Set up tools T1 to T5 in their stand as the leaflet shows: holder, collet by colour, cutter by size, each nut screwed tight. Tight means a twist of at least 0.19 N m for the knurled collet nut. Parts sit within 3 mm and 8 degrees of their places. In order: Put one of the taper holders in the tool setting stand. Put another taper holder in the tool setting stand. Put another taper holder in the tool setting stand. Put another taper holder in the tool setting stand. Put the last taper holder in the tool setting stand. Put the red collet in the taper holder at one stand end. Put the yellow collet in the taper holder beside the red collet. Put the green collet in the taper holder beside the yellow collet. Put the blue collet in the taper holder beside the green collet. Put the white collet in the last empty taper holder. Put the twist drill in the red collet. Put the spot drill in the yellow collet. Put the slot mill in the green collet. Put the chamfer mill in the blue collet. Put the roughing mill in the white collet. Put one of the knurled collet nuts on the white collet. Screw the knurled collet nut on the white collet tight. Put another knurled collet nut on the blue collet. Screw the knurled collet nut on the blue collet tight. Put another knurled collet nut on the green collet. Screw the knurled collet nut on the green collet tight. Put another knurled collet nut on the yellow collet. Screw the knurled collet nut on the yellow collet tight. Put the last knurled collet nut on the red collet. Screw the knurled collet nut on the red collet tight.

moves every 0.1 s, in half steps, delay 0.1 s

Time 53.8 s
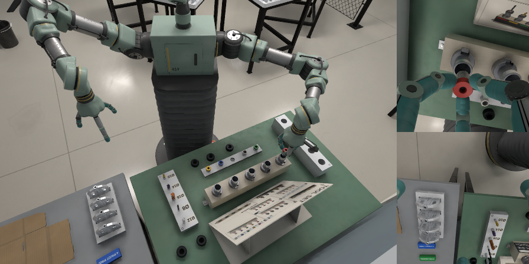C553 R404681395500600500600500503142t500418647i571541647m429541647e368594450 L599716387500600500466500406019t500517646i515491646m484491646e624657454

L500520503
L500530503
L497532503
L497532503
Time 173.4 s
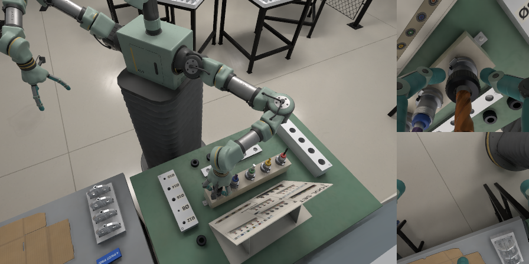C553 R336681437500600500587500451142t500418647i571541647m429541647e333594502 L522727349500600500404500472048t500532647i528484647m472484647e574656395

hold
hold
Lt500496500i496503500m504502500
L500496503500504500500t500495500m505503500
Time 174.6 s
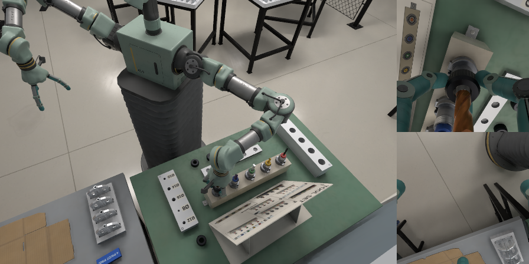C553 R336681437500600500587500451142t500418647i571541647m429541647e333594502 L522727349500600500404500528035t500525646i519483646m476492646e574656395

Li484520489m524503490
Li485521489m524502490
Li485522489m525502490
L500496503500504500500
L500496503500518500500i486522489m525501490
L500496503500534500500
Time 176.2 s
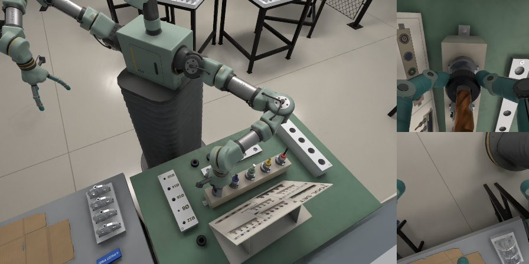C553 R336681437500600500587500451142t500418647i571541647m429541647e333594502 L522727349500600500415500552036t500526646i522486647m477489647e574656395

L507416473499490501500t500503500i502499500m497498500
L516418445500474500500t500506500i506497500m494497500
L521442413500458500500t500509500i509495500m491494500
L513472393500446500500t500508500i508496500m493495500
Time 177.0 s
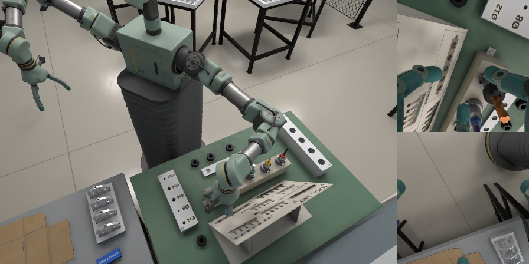C553 R336681437500600500587500451142t500418647i571541647m429541647e333594502 L521712323499600500401499511059t500538647i532481647m467482647e558665379

L419518411499444499500e392498424
L425542420499450499500e396500436
L446574441497462497500e417520458
L467600463497474497500e437540475
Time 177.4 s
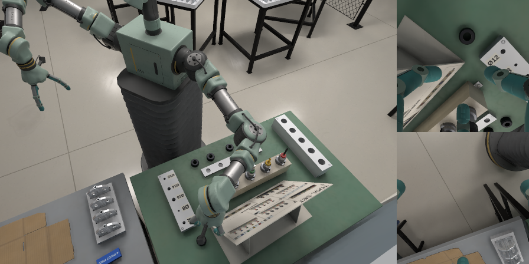C553 R336681437500600500587500451142t500418647i571541647m429541647e333594502 L508717307499600501402500478059t500538647i532481647m467482647e541666367

L485620484
L496624496
L499612501
L500592503
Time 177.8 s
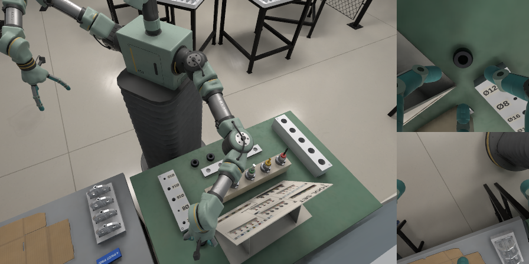C553 R336681437500600500587500451142t500418647i571541647m429541647e333594503 L505737303500600501405501470059t500538647i532481647m467482647e535675367

L499556504
L500524503
L500504503
hold
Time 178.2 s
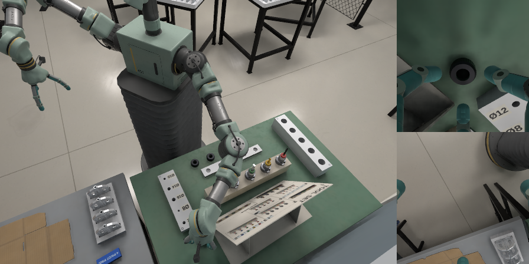C553 R336681437500600500587500451142t500418647i571541647m429541647e333594503 L505747303500600500405500470059t500538647i532481647m467482647e533679368

hold
L500516503t500496500i496502500m504502500
L500534503t500495500i496503500m505502500
L500550503t500495500i496503500m505502500
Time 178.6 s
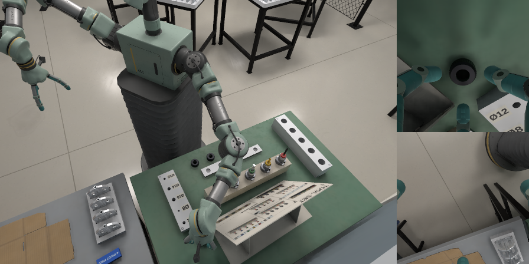C553 R336681437500600500587500451142t500418647i571541647m429541647e333594503 L505749303500600500405500470055t500536647i531482647m469483647e533680368

L501546501t500495500i496503500m505502500
L501532501t500495500i496502500m505503500
Lt500495500i495502500m505503500
Lt500495500i496502500m505503500
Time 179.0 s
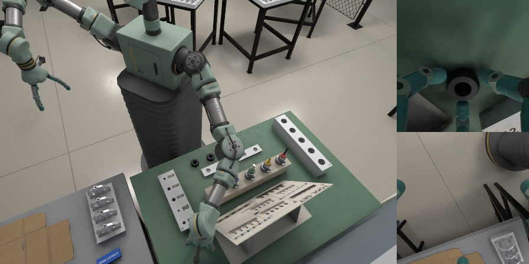C553 R336681437500600500587500451142t500418647i571541647m429541647e333594503 L505757303500600500405500470042t500529646i526485647m475485647e530684368

Lt500495500i496503500m505503500
Lt500501500i498501500m500500499
L500498503t500497499i495503498m505503498
Lt500493497i491505496m509506496
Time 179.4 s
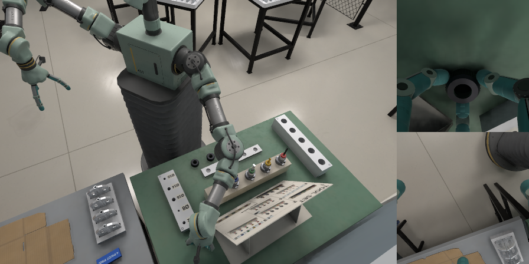C553 R336681437500600500587500451142t500418647i571541647m429541647e333594503 L505757303500600500405500470039t500528647i524486647m476486647e530684368

Lt500491497i490505496m511506496
Lt500494498i493504497m508505497
L500490503
L501462504
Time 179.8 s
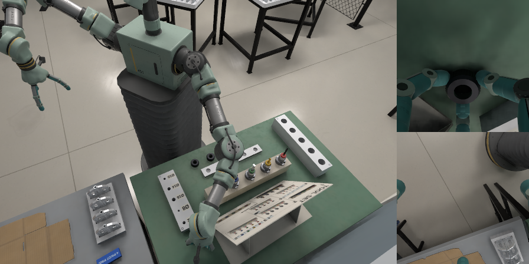C553 R336681437500600500587500451142t500418647i571541647m429541647e333594503 L505757303500600500405500470036t500526646i522487646m477487647e530684368

L500428503
L501394501
L501374504500498500500
L503364509500492500500t500493497i492505496m510505496e524442493
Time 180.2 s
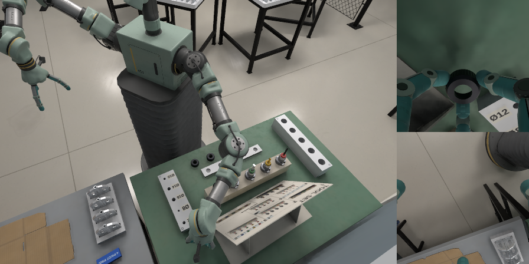C553 R336681437500600500587500451142t500418647i571541647m429541647e333594503 L505742303500600499405500470036t500526646i522487646m477487647e535676367

L507364516501480501500t500492497i491506496m511506496
L517378529501450501500t500491497i490506496m512506495
L528396543501422501500
L535422556500400500500
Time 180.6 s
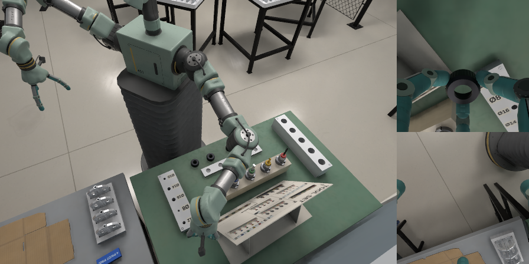C553 R336681437500600500587500451142t500418647i571541647m429541647e333594503 L507721307500600500415500447036t500526646i522487646m478487646e543667369

L536444560500392500500
L537464561501390499500
L537476561501390501500
L537480561501388501500
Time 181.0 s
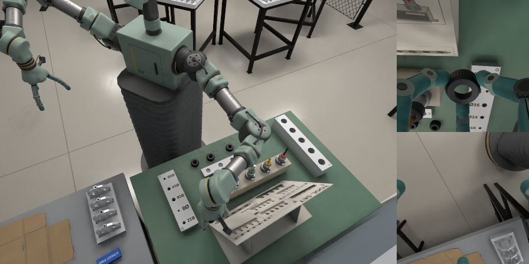C553 R336681437500600500587500451142t500418647i571541647m429541647e333594503 L514713317500600499465499406036t500526646i522487646m478487646e553665375

L537484561501388501500
L537484561503388500500
L537484561501388499500
L537484561500388500500
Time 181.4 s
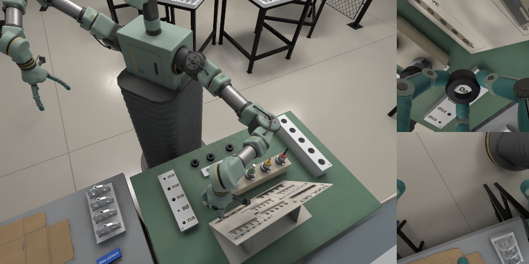C553 R336681437500600500587500451142t500418647i571541647m429541647e333594503 L521711328500600500532500405036t500526646i522487646m478487646e563664383

L537484561500388500500
L537486561500388500500
L537484561501388501500
L537484561500388500500
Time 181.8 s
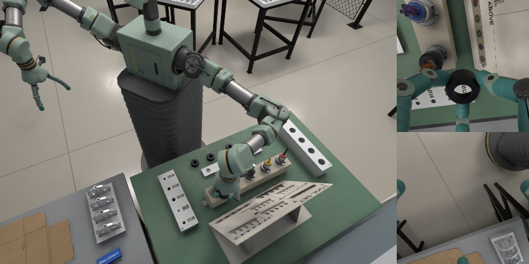C553 R336681437500600500587500451142t500418647i571541647m429541647e333594502 L527709338500600499584500446036t500526646i522487646m478487646e572659392

L537484561500388500500
L537484561500388500500e535386558
L539484563501388501500e527396560
L539482563500388503500
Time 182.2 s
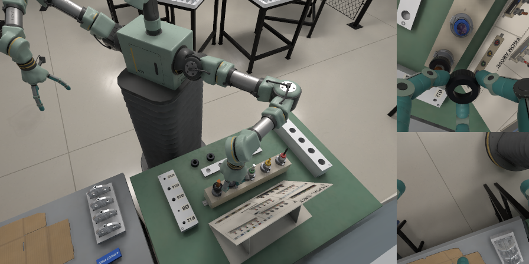C553 R336681437500600500587500451142t500418647i571541647m429541647e333594502 L534706348501600499599499510036t500526646i522487646m478487646e578640402

L537484561501390501500
L535492556500400500500
L528500546500416500500
L517502531500446500500m511507496
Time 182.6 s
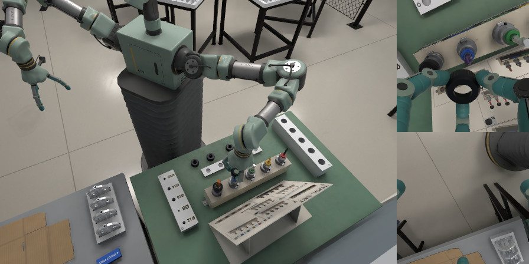C553 R336681437500600500587500451142t500418647i571541647m429541647e333594502 L540705357500600500576500565036t500526646i522487646m478487646e581630412

hold
hold
L500496503
hold
L500498503
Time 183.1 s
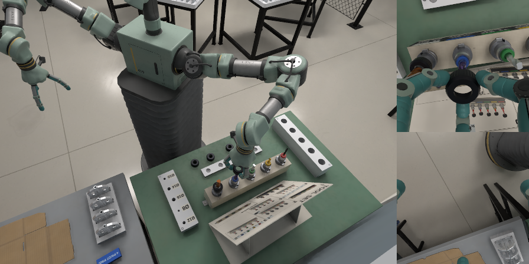C553 R336681437500600500587500451142t500418647i571541647m429541647e333594502 L541706359500600500568500574036t500526646i522487646m477487647e582629413

L500510503
L500526503
L500542503
L499552501
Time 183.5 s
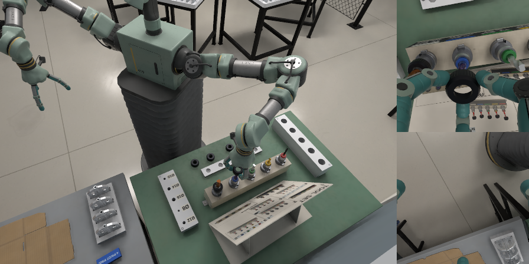C553 R336681437500600500587500451142t500418647i571541647m429541647e333594502 L541710359500600500568500573036t500526646i522487646m477487647e582630412

L500554503
L500554503
L500548503
L500542503
